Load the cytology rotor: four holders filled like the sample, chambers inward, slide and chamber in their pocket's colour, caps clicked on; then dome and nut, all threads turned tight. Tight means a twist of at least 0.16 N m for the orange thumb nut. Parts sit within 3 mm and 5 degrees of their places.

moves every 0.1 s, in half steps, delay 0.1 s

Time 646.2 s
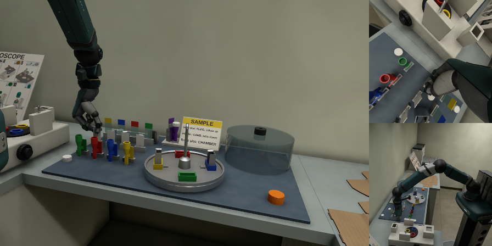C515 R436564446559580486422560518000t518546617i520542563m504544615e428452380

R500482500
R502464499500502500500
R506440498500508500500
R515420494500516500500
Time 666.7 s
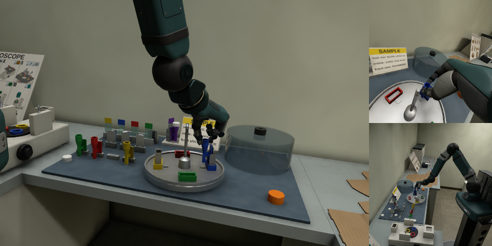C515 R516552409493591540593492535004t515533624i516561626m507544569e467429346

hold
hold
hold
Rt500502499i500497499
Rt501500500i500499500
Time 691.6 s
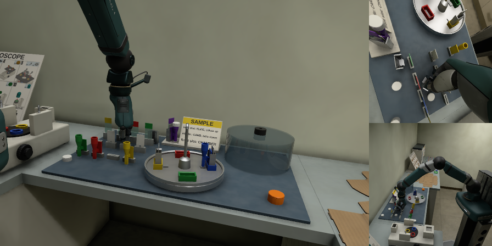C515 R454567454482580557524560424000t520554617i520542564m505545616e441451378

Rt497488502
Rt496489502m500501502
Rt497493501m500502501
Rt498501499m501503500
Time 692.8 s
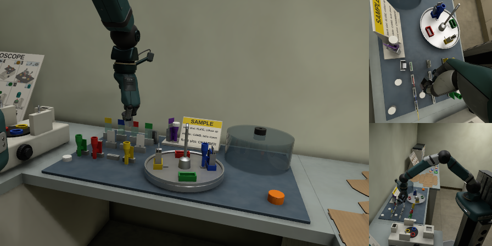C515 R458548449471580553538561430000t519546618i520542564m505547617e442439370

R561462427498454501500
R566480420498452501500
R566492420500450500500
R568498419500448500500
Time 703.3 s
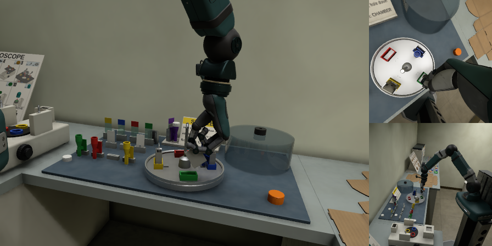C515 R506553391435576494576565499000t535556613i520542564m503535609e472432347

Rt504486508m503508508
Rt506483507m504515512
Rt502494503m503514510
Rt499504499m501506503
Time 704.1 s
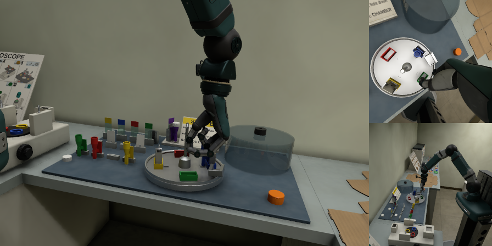C515 R506553391435576493576565499000t538549619i520542564m505545617e472432347

hold
R497478502500490500500
R493454507501478502500
R477434519503462500500
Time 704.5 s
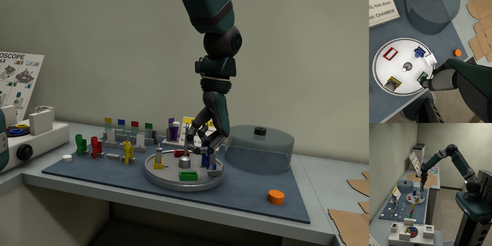C515 R506550391435576490576565503000t537551618i520542564m505544616e471432346

R462430532503448500500
R450442543503440500500
R443462551503438500500
R440478550501438502500
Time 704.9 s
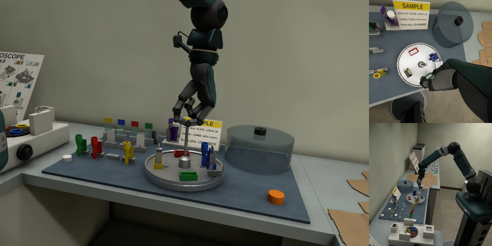C515 R497537398443576469569565533000t537551618i520542564m505544616e464426346

R440490550501438502500
R442496547503438500500
R444498545503438500500
R447500543503438500500
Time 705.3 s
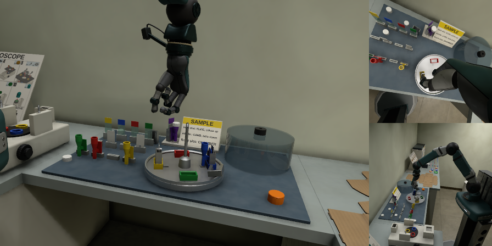C515 R485535407462576448545564561000t537551618i520542564m505544616e457426351

R447500543503438500500
R448500540503438500500
R448500540501438502500
R448500540501438502500
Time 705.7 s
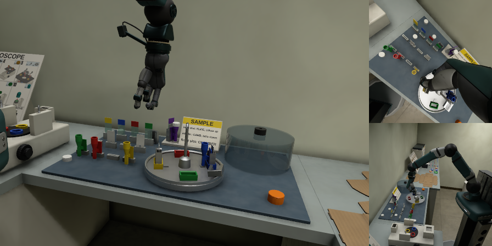C515 R475535416489577438512563577000t537551618i520542564m505544616e451428357

R448500540503438500500
R448500537503438500500
R448500537503440500500
R448500540503440500500
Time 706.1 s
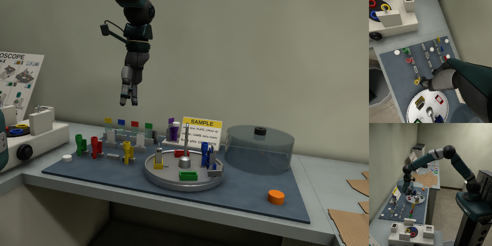C515 R465535425517578440476562574000t537551618i520542564m505544616e445430362

R446500541503438500500
R444506543501438502500
R443512544501438502500
R443526544503438500500
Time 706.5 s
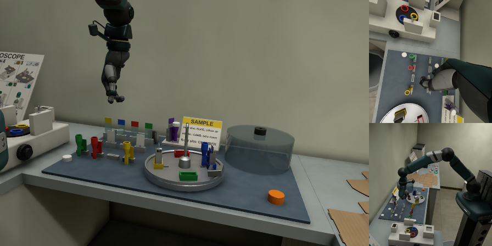C515 R454536434541579455445561557000t537551618i520542564m505544616e438434366

R446540541503438500500
R457560533503442500500
R469576522503448500500
R484570512502464499500
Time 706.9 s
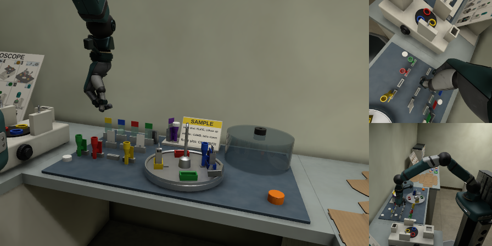C515 R444546443556580478425560528000t537551618i520542564m505544616e432440373

R495552504500480500500
R500528500
hold
hold
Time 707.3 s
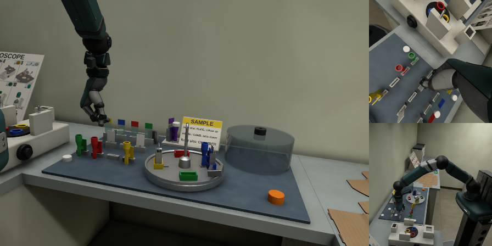C515 R443555445559580486422560518000t537551618i520542564m505544616e431446377

hold
hold
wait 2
R512510499
R523522498
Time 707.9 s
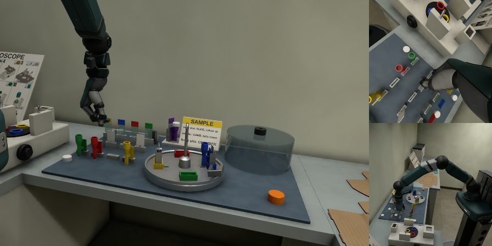C515 R443555444559580486422560518000t537551618i520542564m505544616e431446377

R523532498
R518534497
R508528497
R502520496
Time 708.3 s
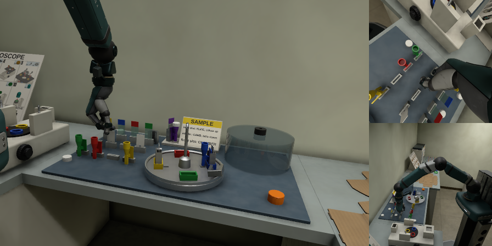C515 R447562444558580486422560518000t537551618i520542564m505544616e433449378

R500510497
hold
hold
hold
Rt488503500
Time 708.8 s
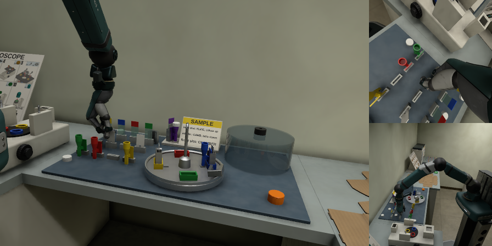C515 R447564443559580486422560519000t537551618i520542564m505544616e434451379

hold
Rt488503499
Rt490502499
hold
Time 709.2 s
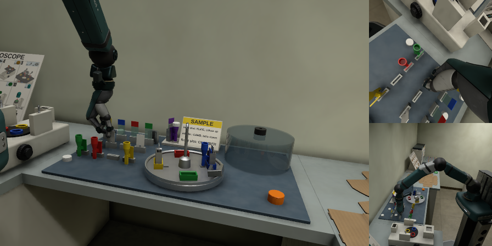C515 R447564443559580486422560519000t524554617i520542564m505544616e434451379

hold
Rt497501499
Rt496496500
Rt497492502
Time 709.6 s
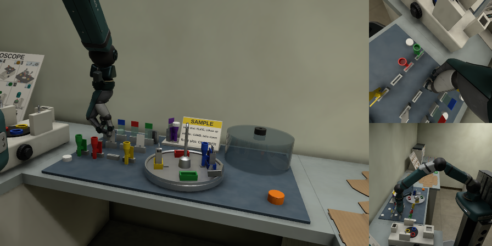C515 R447564443559580486422560519000t519554617i520542564m505544616e434451379

Rt497489502
Rt496490502m499501501
Rt497493501m499502502
R500496500
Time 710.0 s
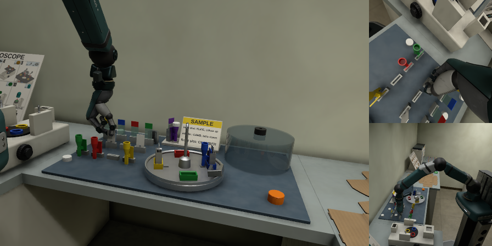C515 R447564443558580486422560519000t518545618i520542564m505544616e434451379

R500482500
R500462500500502500500
R502440499500516500500t494503499m501499498
R506426495500532500500t492506498m501498497
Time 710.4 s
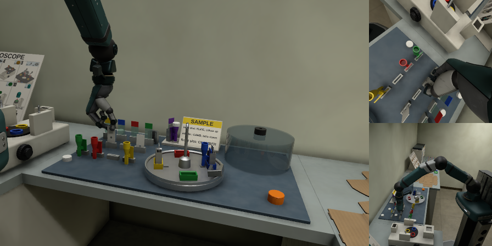C515 R447558443558580485423560520000t517543619i520542564m504545617e433448378

R516420488500548500500t491508497m501497496
R528422480500560500500t491507497m500496495
R536434471500564500500t490506497m499494495
R543452464500564500500m499493496
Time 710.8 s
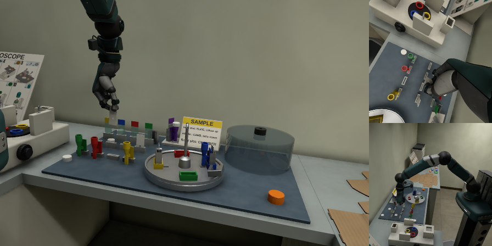C515 R451542440549580465435560547000t517546619i520542564m506545614e435440372

R548468461500564500500
R552480460498566501500
R552490460498566501500
R551496461500564500500
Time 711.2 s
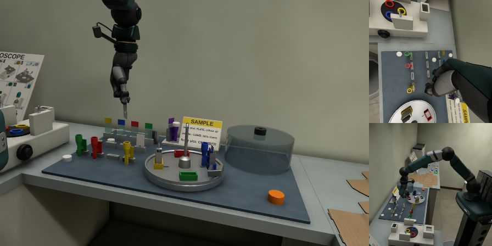C515 R461536430527580446465560572000t516546619i520542564m505541612e441433365

R550500459500564500500
R550500459500564500500
R551500461500564500500
R551500461500564500500
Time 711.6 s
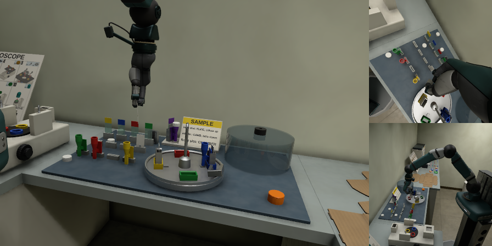C515 R470536422499580440502560580000t516547619i520542564m505541612e447429360

R550500459500564500500
R551500458500564500500
R553500457500564500500
R553500457500564500500
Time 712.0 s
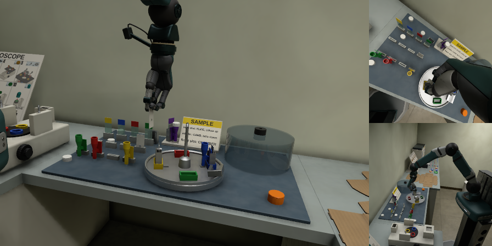C515 R480536413471580447538560570000t516547619i520542564m505541612e452427354

R553500454500564500500
R557500452500564500500
R560504447500564500500
R563510444500564500500
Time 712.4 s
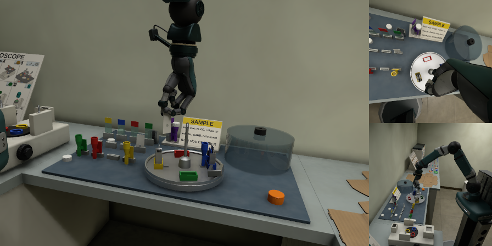C515 R491536404450580467567560544000t516547619i520542564m505541612e457424348

R563520444500560500500
R557534446500554500500
R540544464500538500500
R519544482500522500500
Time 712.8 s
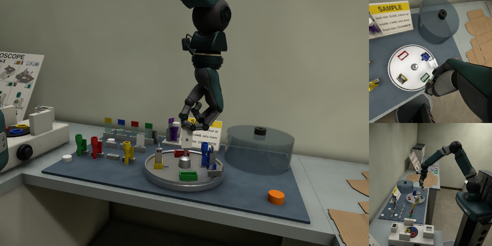C515 R504541393441580490579560513000t516547619i520542564m505541612e464424343

R505528496500510500500
R500510500
hold
hold
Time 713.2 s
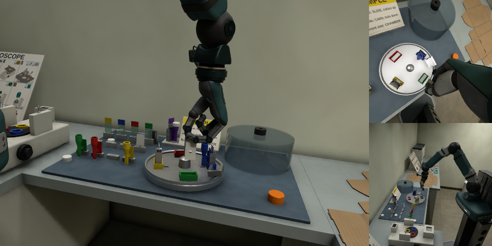C515 R505546392440580494579560507000t516547619i520542564m505541612e467427344

hold
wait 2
R500500507
R501500512
R500500510
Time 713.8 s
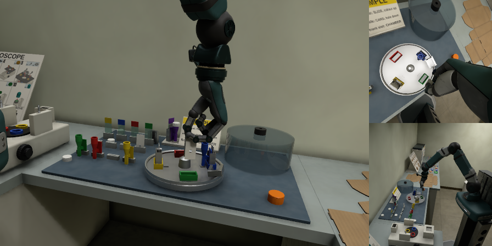C515 R505546393440580494579560508000t516547619i520542564m505541612e467427344

hold
hold
hold
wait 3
R500504497505502496500
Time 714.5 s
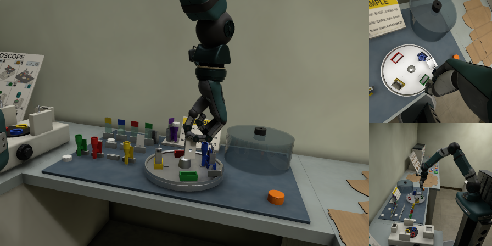C515 R505546394440580494579560508000t516547619i520542564m505541612e467427344

R498508494507502493500
R498512494
R499514498
R500516500
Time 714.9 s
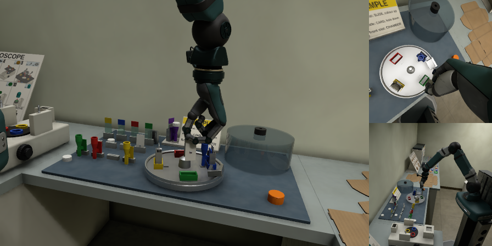C515 R505548393443582497581557509000t516547619i520542564m505541612e467426344

R501512502
R500506500
hold
hold
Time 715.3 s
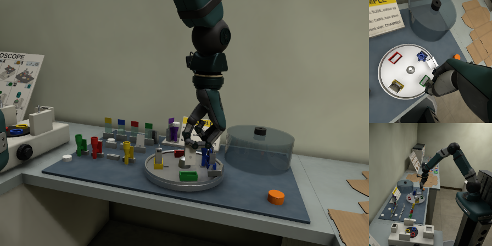C515 R505550393443582497581557509000t516547619i520542564m505541612e468428344

R502508499
R502518496
R500524497
R500526500
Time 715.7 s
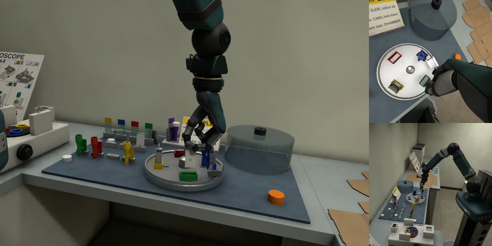C515 R505552393443582497581557509000t516547619i520542564m505541612e468428345

R500522500502500499500
R500518500
hold
hold
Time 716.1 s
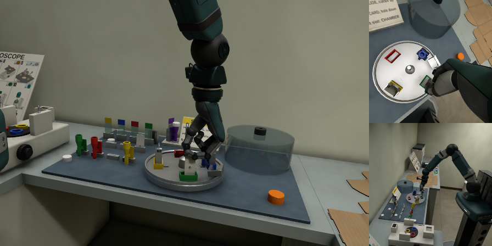C515 R505557393443582498582557509000t516547619i520542564m505541612e470431347

R500500500
hold
Rt507509497m500502503
Rt513513494m500504505
Rt513514494m500505506
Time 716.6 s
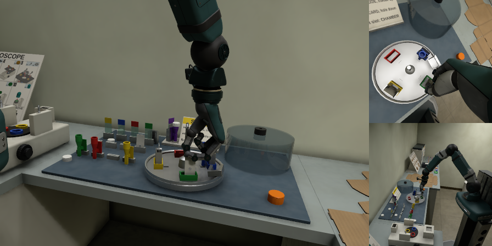C515 R505557393443582498582557509000t517548618i520542564m505541613e470431347

Rt511507495m500503503
Rt511500499m500500499
Rt508496501
Rt505495503
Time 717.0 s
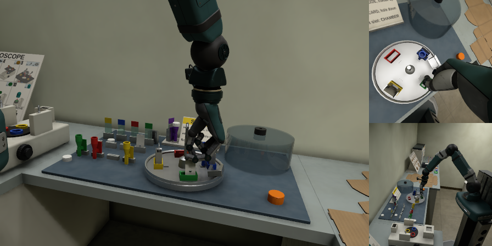C515 R505557393443582498582557509000t532559613i521542564m505545618e470431347

Rt501495503
hold
hold
hold
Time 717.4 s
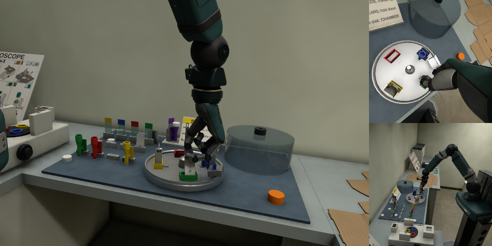C515 R505557393443582498582557509000t537553616i521542564m505544616e470431347

R501502502
R502506503
R501508502
R500508500
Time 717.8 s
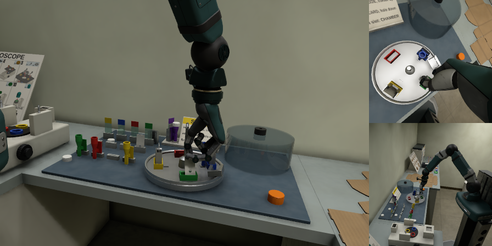C515 R505558393443582498582557509000t537553616i521542564m505544616e471431347

R500508497
R502506496
R502504496
hold
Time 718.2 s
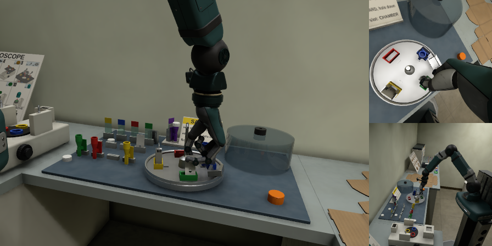C515 R506559393443582498582557509000t537552616i521542564m505544616e471432347

hold
hold
hold
hold
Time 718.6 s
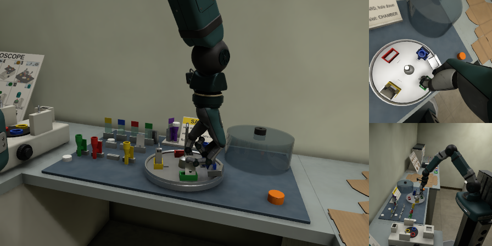C515 R506559393443582498582557509000t537552616i521542564m505544616e471432347

hold
Rt488503500
hold
Rt488502500
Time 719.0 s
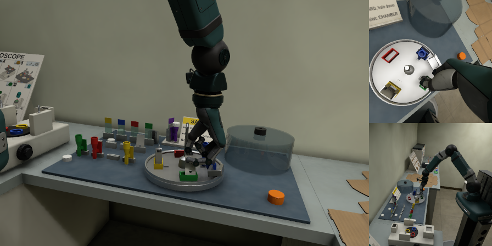C515 R506559393443582498582557509000t537552616i521542564m505544616e471432347

Rt490502500
hold
hold
Rt496500499
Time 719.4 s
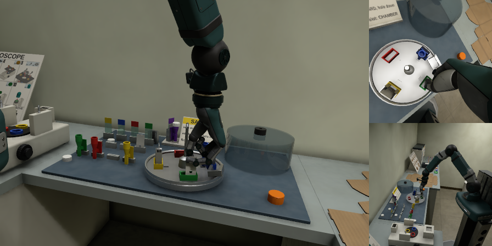C515 R506559393443582498582557509000t521554617i520542564m505544616e471432347

Rt495495501
Rt497490502m499500500
Rt496487502m499501500
Rt496488502
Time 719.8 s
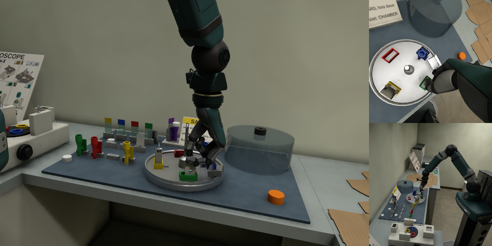C515 R506559393443582498582557509000t519552618i520542564m505544616e471432347

Rt497493501m500502501
R500496500t499503498
R500480500
R498462501
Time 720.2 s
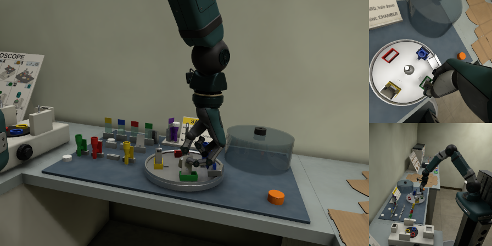C515 R506559393443582498582557509000t517542619i520542564m504546616e471432347

R489438508498504501500
R477422519498506501500
R456428539500506503500
R437446556500508503500
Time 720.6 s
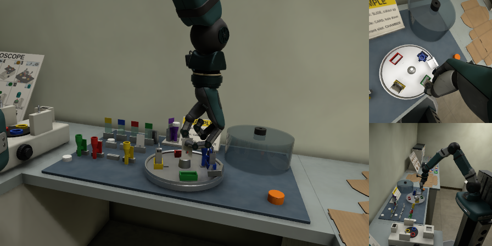C515 R503547395443582499582557507000t517545617i520542564m504547617e466426344

R423470568500510503500
R418486571500512503500
R417496572500512503500
R417500572500512503500
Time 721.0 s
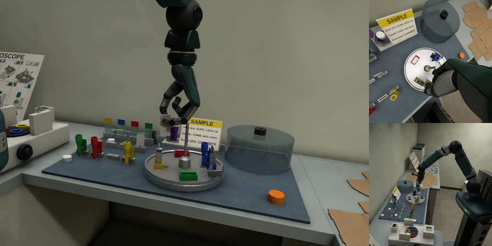C515 R488539408441581503581559501000t517545617i520542564m504547617e457423347

R418500574498514501500
R417500572498514501500
R417500572498512501500
R417502572498512501500
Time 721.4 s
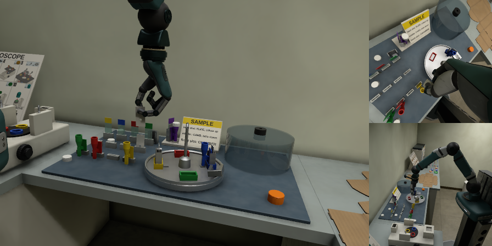C515 R470539424441580508580560492000t517545617i520542564m504547617e449425354

R418512571500512500500
R423526568500510500500
R435550557500510500500
R450568543500508500500
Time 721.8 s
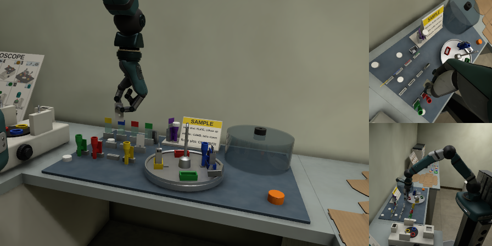C515 R453542439441580512579560485000t517546617i520542564m504547617e442431364

R473568524500506500500
R491554509
R498530501
hold
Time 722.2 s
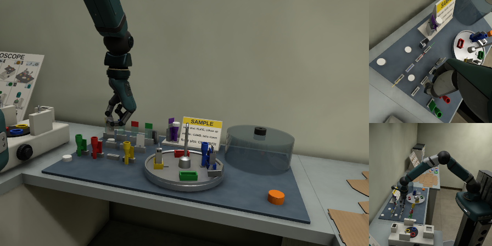C515 R446555445441580514578560481000t517546617i520542564m504547617e440441372

hold
R502498499
hold
hold
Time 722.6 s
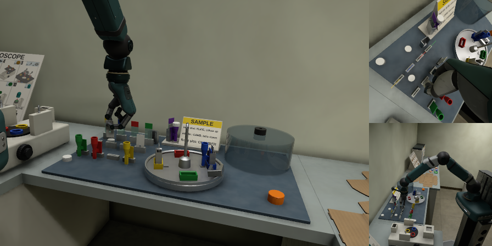C515 R446557445441580514578560482000t517546617i520542564m504547617e440441372

hold
R503500500
hold
hold
